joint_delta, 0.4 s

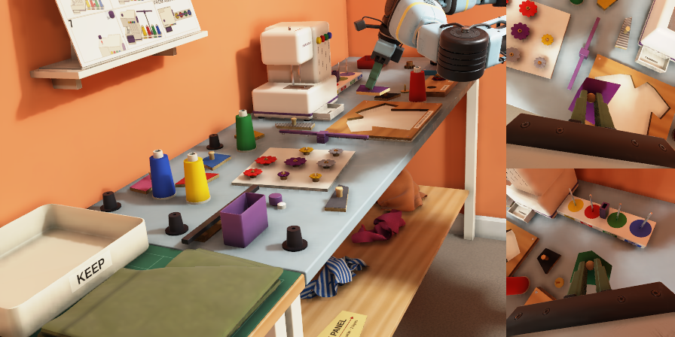R joints 102 68 -73 108 -100 54 7, 584 -303 123, 52 35 -77, 56 -83 0, 14. L joints 107 60 -68 123 -111 92 63, 509 282 154, 41 3 -91, 7 -100 0, 14. Torso joints 376. Base. Camera 122 1890 551, 40 -85 -35, -92 -39 -10

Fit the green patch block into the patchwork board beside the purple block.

R499500500498502499497486 L503450491494476541588486 B500500500
